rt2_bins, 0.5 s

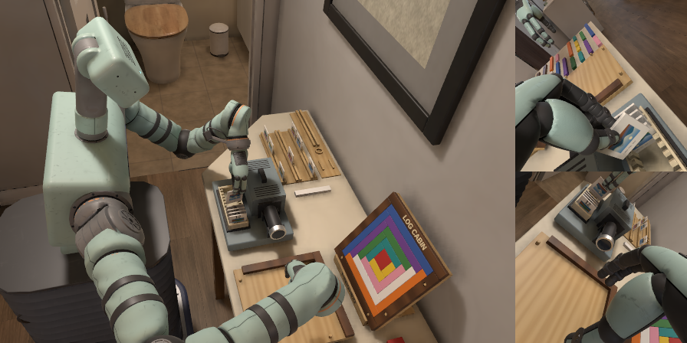R 442 -350 172, 0 0 -100, 18 98 0, 68, tips 13 -1 104, 18 80 105, 4 79 105. L 397 -1 139, -10 -7 -99, -7 100 -6, 0, tips 13 -32 105, 18 -45 105, 3 -43 106. Base. Camera 206 -782 1013, 22 67 -71, 96 -26 5

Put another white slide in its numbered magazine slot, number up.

0 128 128 128 128 128 128 38 128 128 128 128 128 128 128 128 128 127 127 116 126 128 118 255 128 128 128 128 128 128 128 129 127 128 128 128
